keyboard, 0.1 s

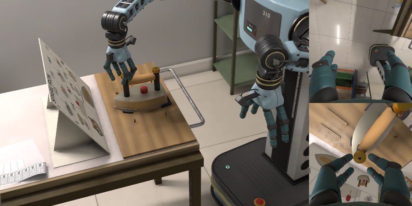R -173 904 1372, 0 100 0, 79 0 -61, 33, tips 19 -25 131, 19 25 131, -19 24 131, -19 -24 131. L 239 779 919, 0 100 0, -44 0 90, 112, tips 19 66 131, 19 -66 131, -19 -66 131, -19 66 131. Base. Camera 1057, -4 60 80, 100 6 0

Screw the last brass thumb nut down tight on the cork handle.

R> d3 q12
